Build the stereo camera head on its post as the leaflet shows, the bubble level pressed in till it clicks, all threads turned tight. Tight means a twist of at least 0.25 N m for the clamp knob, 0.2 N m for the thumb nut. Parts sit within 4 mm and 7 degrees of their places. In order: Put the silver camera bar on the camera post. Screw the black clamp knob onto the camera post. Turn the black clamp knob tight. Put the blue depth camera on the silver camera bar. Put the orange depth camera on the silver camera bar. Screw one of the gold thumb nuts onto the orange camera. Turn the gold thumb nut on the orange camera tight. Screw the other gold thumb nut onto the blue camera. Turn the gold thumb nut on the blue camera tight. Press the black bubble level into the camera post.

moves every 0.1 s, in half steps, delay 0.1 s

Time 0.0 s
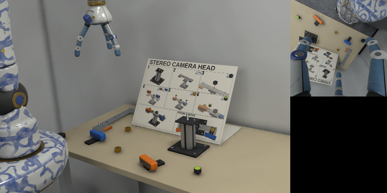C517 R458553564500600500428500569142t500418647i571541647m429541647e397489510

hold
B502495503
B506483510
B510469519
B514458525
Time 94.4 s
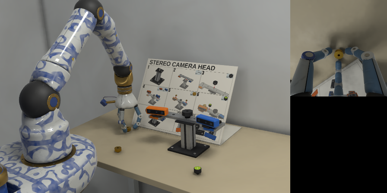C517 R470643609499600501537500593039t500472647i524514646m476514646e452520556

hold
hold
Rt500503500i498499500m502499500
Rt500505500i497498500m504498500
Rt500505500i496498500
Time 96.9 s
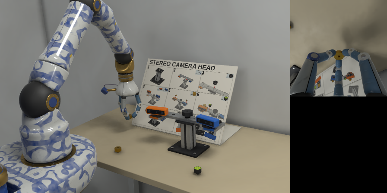C517 R473627605499600501529500596021t500483646i516510646m484509646e451512549

R558418443499454502500t500509496m510494495
R567430434499450502500
R572440430497446501500i490493495
R575450427497442501500
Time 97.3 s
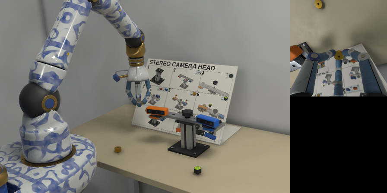C517 R486610593499600500495500600020t500483646i516510646m484509646e453504535

R575458427497442501500
R571472431498446499500
R560488444498454499500
R540508464498470499500
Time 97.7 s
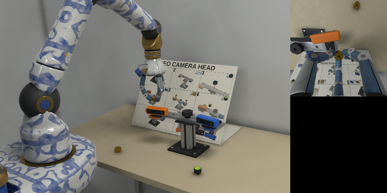C517 R502602579500600500455500589020t500483646i516510646m484509646e457501524

R518520483498484499500
R503516495t500507497i491495496m508495496
R501506498t500506498i493496497m506496497
hold
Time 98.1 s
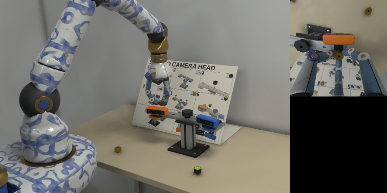C517 R506605575500600499446501584020t500483646i516510646m484509646e460502522

Ri493495497
Rm507496497
R501502503502500501500
R502508504
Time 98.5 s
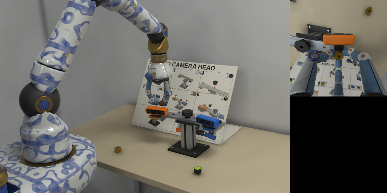C517 R506606575500600499446501584021t500483647i516510646m484509646e460502522

R502510501502500501500
R500508500
R500504500
R500504500
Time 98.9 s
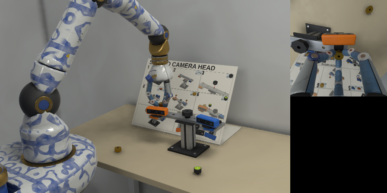C517 R506607576499600500446500584021t500483647i516510646m484509646e461503523

R500506500
R500508500
R500508500
R500506500
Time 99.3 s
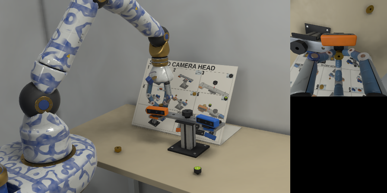C517 R506609576499600500446500584021t500483647i516510646m484509646e462504523

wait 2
Rt500505498i494496497m505497498
Rt500501499i498499499m502499499
Rt500499500i501500500m499500500
Rt500499500i501501500m499501500
Rt500498500i502501500m498501500
Rt500498500m498501500
hold
Rt500498500m501500500
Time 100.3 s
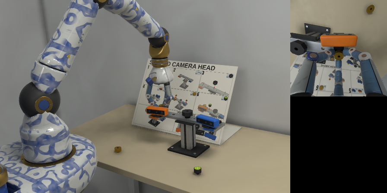C517 R506610576499600500446500584026t500480647i519511646m482511646e462504523

R500496500m500500501
R499482502
R497472501500496500500t500504500i498498500m502499500
R497480501500476500500t500505500i496497500m505497500
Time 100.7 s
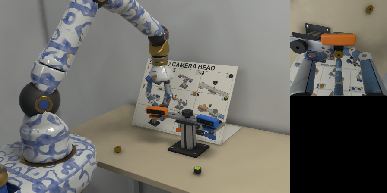C517 R506608576499600500446500584028t500478647i519511646m481511647e461503523

R500494500500452500500t500505500
R502500501500424500500t500504500i496498500m505497500
R500500500499404502500t500501500i498499500m501499500
R500500500499394502500t500504498i495498498m505497497
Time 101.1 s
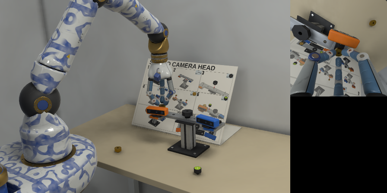C517 R506605576499600500415500553016t500485647i515508647m487508647e462503521

R500500500500394500500t500501500i498499500m501499500e524508477
R500500500500394500500t500502499i498499499m503498499
R501502498499394502500t500504498i495497497m506497497
R500500500499392502500t500500501i500500501m499501501
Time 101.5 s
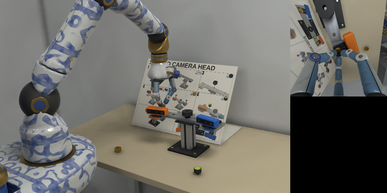C517 R506605576500600499403499477010t500487646i512507646m489506646e466505517

R500500500500398500500
R498500499500418500500m496502502
R498502499500442500500t500499500e524516477
R500510500500470500500
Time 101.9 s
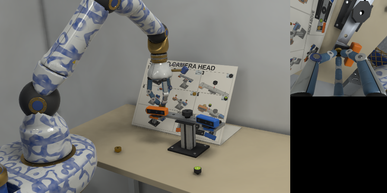C517 R506605576500600499438499421012t500486647i512507647m488507647e470507513

R503516499500496500500e522516488
R500512500500526500500e515510495
R502512501502554501500e501502506
R500512500502584501500i499500500
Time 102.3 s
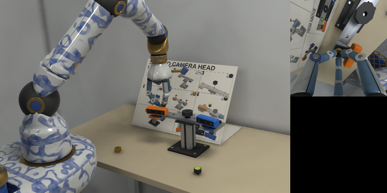C517 R506606576500600499435500424012t500486646i513507647m488507646e474509510

R500512500500606500500
R500512500500616500500
R500510500500618500500
R500510500500618500500m499499501
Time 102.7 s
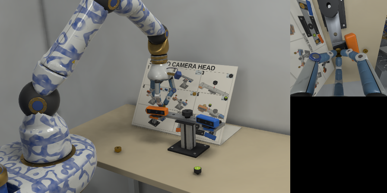C517 R506606576500600500401500489012t500486646i513507646m488507646e470507514

R500510500500618500500t500500501
R501510498500618500500i498500500
R501510498500618500500
R500510500500618500500t500499501m500500501
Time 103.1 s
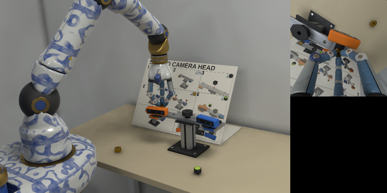C517 R506606576500600500420499560012t500486647i513507647m488507646e465504518

R500510500500618500500
R500510500502618501500
R500510500502618501500i498500500
R500510500500618500500
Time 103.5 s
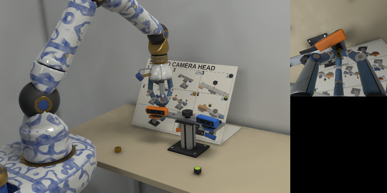C517 R506607576500600501503499600012t500486647i513507647m488507647e461503522

R499510502500618500500
R499510502500618500500
R499510502502620501500
R499510502502620501500
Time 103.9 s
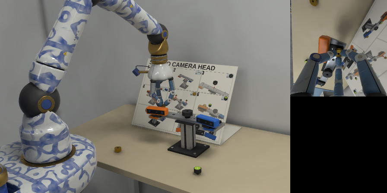C517 R506607576500600501570499571012t500486647i512507647m488507647e457502526

R499510502500618500500t500498500
R499510502500618500500i498500499
R499510502501618498500
R499510502501616498500
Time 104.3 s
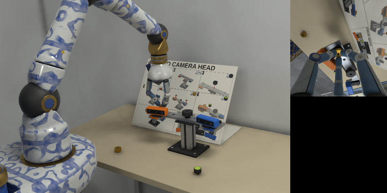C517 R506607576501600500598499483012t500486646i512507647m488507647e453502530

R499510502500618500500t500499501
R499510502502618501500
R499508502503618499500
R499508502501618498500m499499500
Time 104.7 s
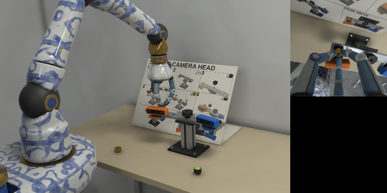C517 R506607576501600499552499414012t500486646i512507647m488508647e450503535

R500508504500618500500m499498500
R501508503500618500500
R499508502501618498500
R499508502501618498500m499498501
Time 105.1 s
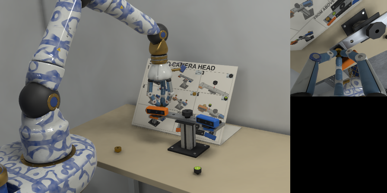C517 R506607576500600499469499405012t500486646i512507646m488508646e447504539

R501508503500612500500t500498501
R501508503500592500500m498498501e475520543
R501508503500566500500e462528559
R500508504500536500500e471524545
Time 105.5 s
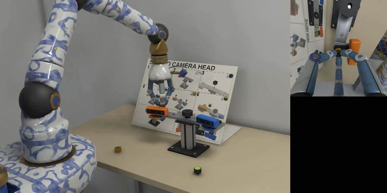C517 R506607576499600499414499449012t500486647i512507646m488507647e442506545

Rm498498501e487512520
hold
Ri498501500
R501506503t500497501i500502500m496499501
R501500503
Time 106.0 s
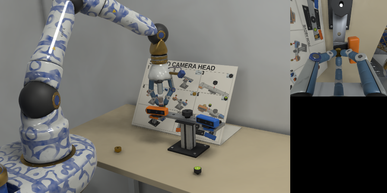C517 R506607576499600499409499458012t500486647i512507647m488507647e439509550

R501494503500496500500t500496501m495499500e492500505
R501492503501476498500i501501500m497501500e489504510
R499496502501448498500t500500499i501500500m501502500e496498500
R500500500500418500500t500502499m502502500
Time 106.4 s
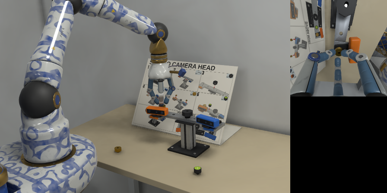C517 R506606576499600499413499451017t500482647i512509646m484506647e437509551

R501500498499398502500i501499500
R501498498500388500500
R500498500500384500500
R500500500500386500500
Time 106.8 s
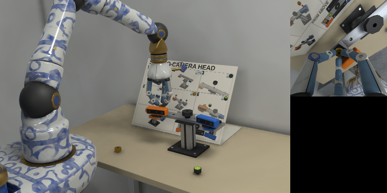C517 R506606576500600499476499403016t500484646i514508647m486508647e440506547

R502500501500386500500
R501500498500386500500
R498500499500386500500
R500500500500384500500
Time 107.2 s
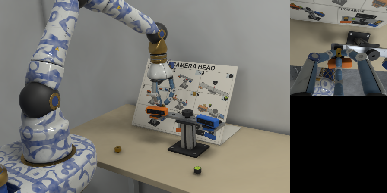C517 R506606576501600500557499418016t500484646i514508647m486508647e444504541

R500500500500384500500
R501500498499386502500
R500500500499386502500
R500500500500384500500
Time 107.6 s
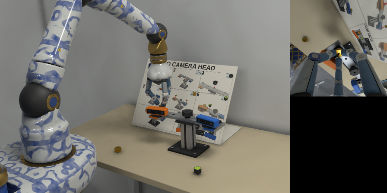C517 R506606576501600500599499489016t500484646i514508647m486508647e447503536

R500500500500384500500m501499500
R501500498499386502500t500503499i495498498m505497498
R500500500499386502500t500502500i498499500m502499500
R500500500500386500500t500503499i496498498m504498498
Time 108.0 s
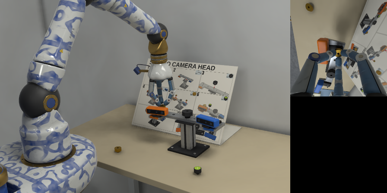C517 R506606576500600501573499568011t500486646i512507646m488507646e451502532

R500500500500386500500t500499501i501501501m499500501
R500500500500386500500t500500501i501501501
R500500500499386502500m498501501
R501500498497386501500
